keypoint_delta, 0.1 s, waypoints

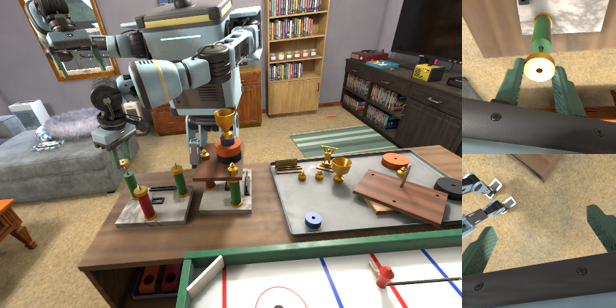R -518 100 800, 19 97 -18, -66 -1 -75, 110. L -367 332 564, -19 98 7, -32 0 -95, 35. Base. Camera 1301, -5 52 85, 100 10 0

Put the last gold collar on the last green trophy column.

R501500499500500500499500501 L500520500501500505498500496 B500500500
